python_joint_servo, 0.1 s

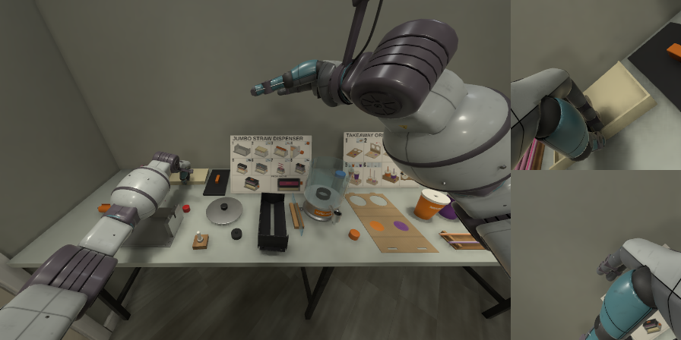R joints 88 57 -26 140 -139 83 -47, 655 -186 535, 67 70 -25, 72 -69 -3, 119, tips 21 -14 152, 30 130 154, 6 130 155. L joints 89 13 -40 49 27 -52 6, 1071 143 31, 19 11 -98, -95 26 -15, 0, tips 22 -49 152, 28 -66 154, 7 -67 154. Torso joints 415. Base. Camera 230 -24 588, 81 -23 -54, -27 -96 0
right.servo_j([1.539, 0.991, -0.448, 2.450, -2.434, 1.457, -0.820])
right.gripper.move(0.119)
right.move_thumb(0.021, -0.014, 0.152)
right.move_index(0.030, 0.130, 0.154)
right.move_middle(0.006, 0.130, 0.155)
left.servo_j([1.556, 0.220, -0.702, 0.854, 0.474, -0.913, 0.097])
left.gripper.move(0.000)
left.move_thumb(0.022, -0.049, 0.152)
left.move_index(0.028, -0.066, 0.154)
left.move_middle(0.007, -0.067, 0.154)
torso.move(0.415)
base.move(0.000, 0.000, 0.000)

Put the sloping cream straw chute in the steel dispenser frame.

right.servo_j([1.539, 0.991, -0.447, 2.451, -2.434, 1.457, -0.819])
left.servo_j([1.560, 0.227, -0.698, 0.879, 0.475, -0.936, 0.101])
left.move_thumb(0.027, -0.083, 0.136)
left.move_index(0.029, -0.043, 0.143)
left.move_middle(0.007, -0.056, 0.149)
